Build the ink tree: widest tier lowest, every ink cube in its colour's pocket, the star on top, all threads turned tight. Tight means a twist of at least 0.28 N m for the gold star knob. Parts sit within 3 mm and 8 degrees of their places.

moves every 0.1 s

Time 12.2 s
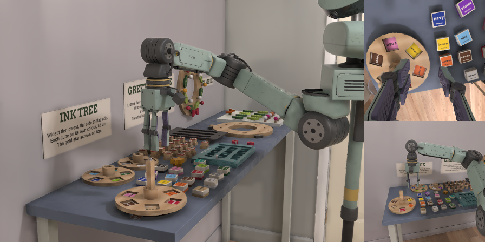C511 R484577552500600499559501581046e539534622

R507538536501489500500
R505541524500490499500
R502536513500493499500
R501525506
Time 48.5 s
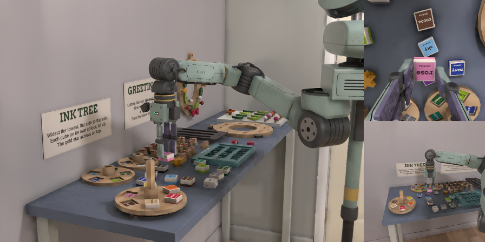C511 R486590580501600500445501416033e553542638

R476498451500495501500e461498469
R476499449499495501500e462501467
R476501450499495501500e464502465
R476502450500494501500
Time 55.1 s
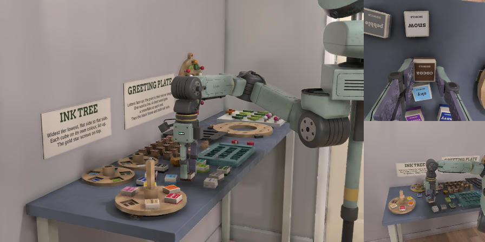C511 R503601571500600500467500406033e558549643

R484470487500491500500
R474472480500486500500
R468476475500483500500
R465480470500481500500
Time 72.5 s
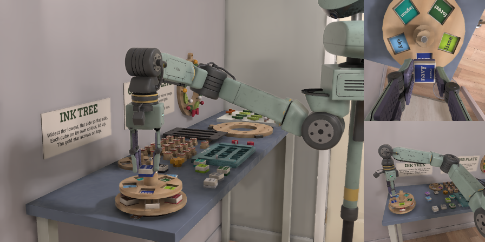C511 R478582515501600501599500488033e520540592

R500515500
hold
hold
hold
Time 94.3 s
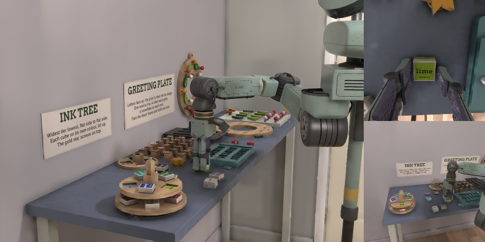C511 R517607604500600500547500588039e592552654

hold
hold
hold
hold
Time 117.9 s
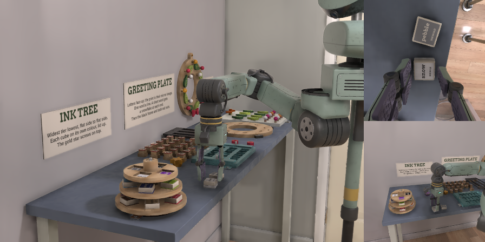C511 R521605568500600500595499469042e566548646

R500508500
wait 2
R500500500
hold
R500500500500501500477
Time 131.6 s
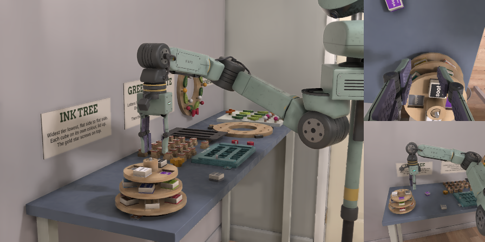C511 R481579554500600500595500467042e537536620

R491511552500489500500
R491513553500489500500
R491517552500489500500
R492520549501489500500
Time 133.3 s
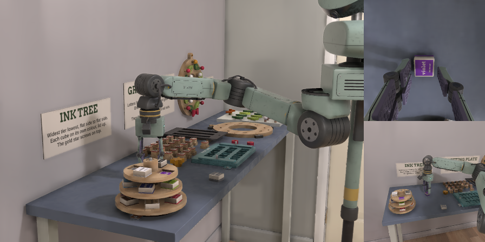C511 R476604586500600500600500492042e549554638

R500512500
R500506500500500501500
Re500505501
hold
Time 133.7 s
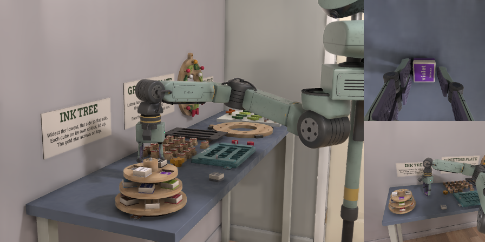C511 R476607587500600500600500492042e549556639

hold
R500500500500500500476
hold
hold
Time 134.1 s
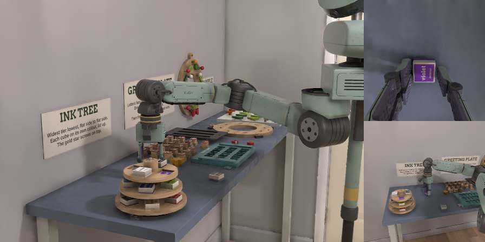C511 R476607587500600500600500492037e549556639

hold
hold
hold
hold
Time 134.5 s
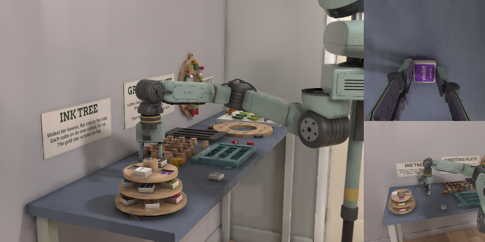C511 R476607587500600500600500492034e549556639

hold
R500498500
R500487500
R500475499500499500500
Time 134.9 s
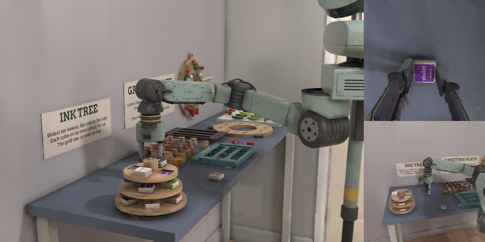C511 R476605587500600500600500492033e549556639

R502466494500494500500
R504464488500488500500
R507465481501483500500e498472490
R510469475500481499500e497471488
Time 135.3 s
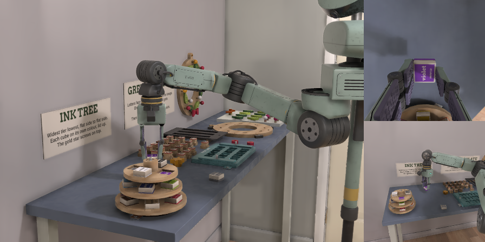C511 R477591582499600500600501507033e548547636

R511474470500480499500e494478487
R511477468500480500500e491488488
R512480466500480500500
R512482465500480500500
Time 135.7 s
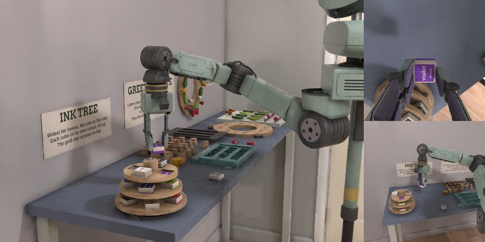C511 R482580569499600501593500536033e545540630

R512485464500481500500
R512486463500481499500
R512487461500480499500
R510489461499480500500
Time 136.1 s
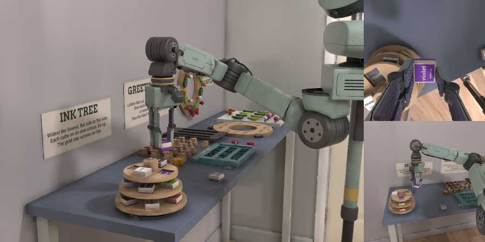C511 R487574553500600501580500560033e539537623

R510491461499480500500
R510493461500481500500
R508495459500480500500
R505499460500481500500
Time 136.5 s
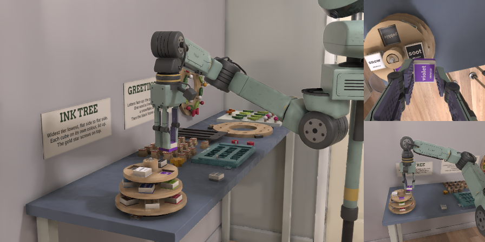C511 R491571536500600501559500581033e531536613

R500505465499484500500
R495511470499487500500
R494514482500492500500
R495514493
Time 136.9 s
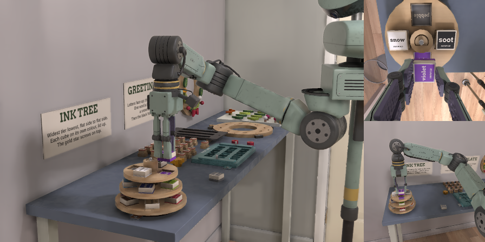C511 R490575524500600501542499591033e525538603

R498509499
hold
hold
hold
R500506500
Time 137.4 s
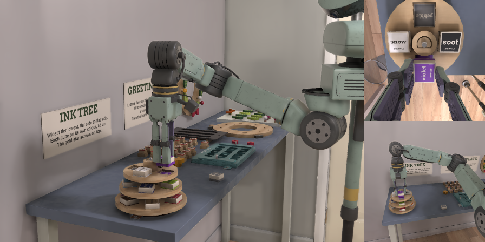C511 R489577524500600500542500591033e524539604

R500512500
R500514500
R500510500
R500508501
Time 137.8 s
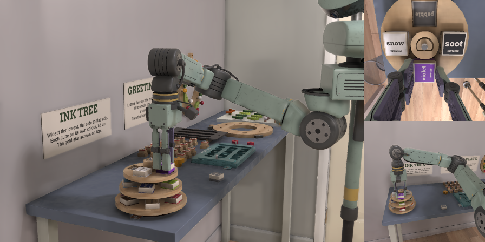C511 R489582524500600501542500591033e524541604

R500506501
R500504500
hold
hold
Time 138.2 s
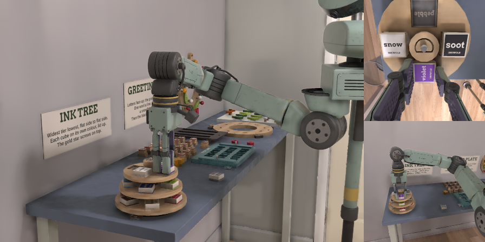C511 R489583524500600500542500591033e524542605

hold
R500500500500499500510
R500500500500499500508
hold
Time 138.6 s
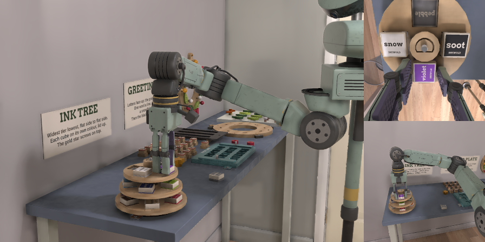C511 R489583524500600500541500591042e524542605

hold
R500499500
R500490500
R501482502
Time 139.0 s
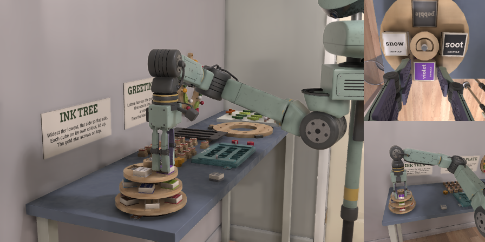C511 R489581524500600500541500591042e524542605

R508480513500501500500
R516484526500502500500
R522492537500503500500
R526499543500503499500
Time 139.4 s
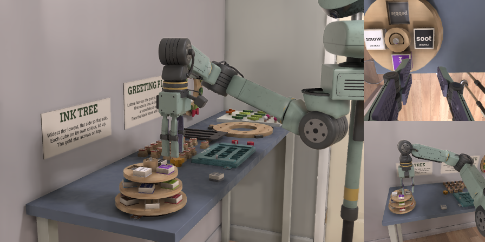C511 R497576535499600500544500590042e530539613

R528505546500504499500
R528508545500504499500e539500543
R529510546500503499500e546495542
R528511545500503499500e545501538
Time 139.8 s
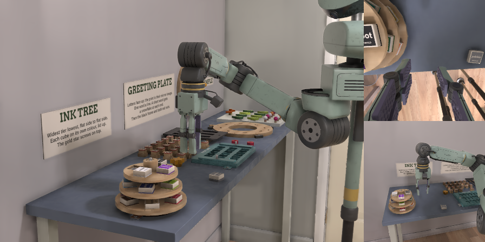C511 R508579554499600500548501588042e546540631

R527513544500504500500e544509535
R527517544500504499500e552503532
R527519543500503499500e553504528
R526520542501503499500
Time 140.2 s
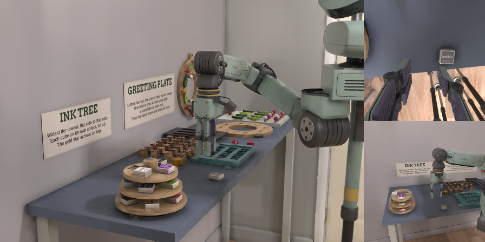C511 R520586573499600499553501585042e567542645

R521522535501503500500
R517524527e537511514
R510521516500501499500e527500507
R504515506e514494502
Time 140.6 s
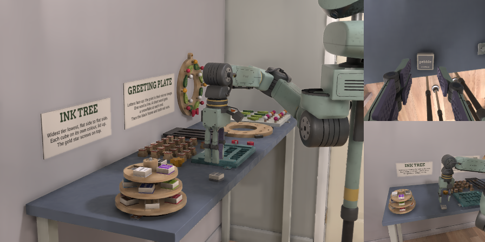C511 R526595582500600500555500583042e582547651

R501508501
R500503500
hold
hold
R500507500
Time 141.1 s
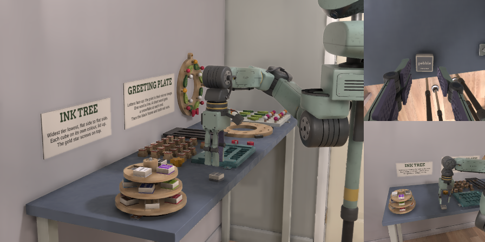C511 R526596582500600500555500583042e583546651

R500515500
R500520501
R500521500
R500517500
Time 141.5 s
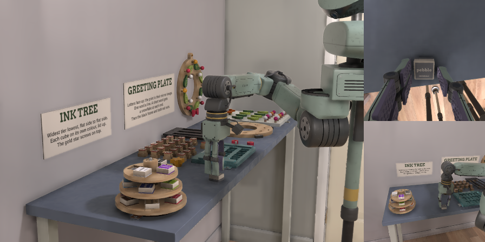C511 R526605583500600500555500583042e583550652

R500512500
hold
R500502500
hold
hold
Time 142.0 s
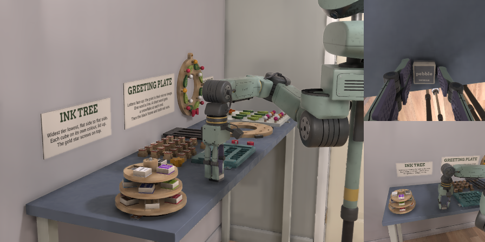C511 R526607583500600500555500583042e583551652

R500499500500500500476
hold
hold
hold
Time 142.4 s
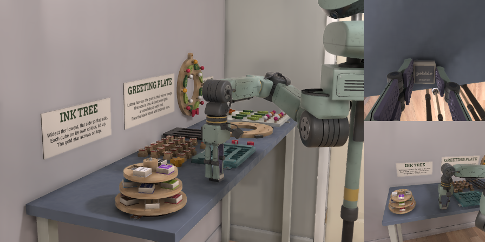C511 R526607583500600500555500583034e583551652

hold
hold
hold
hold
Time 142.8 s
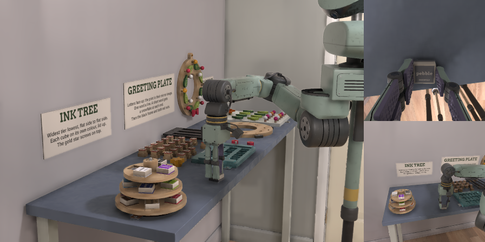C511 R526607583500600500555500583034e583551652

R500499500
R500490500
R498479499
R492472495
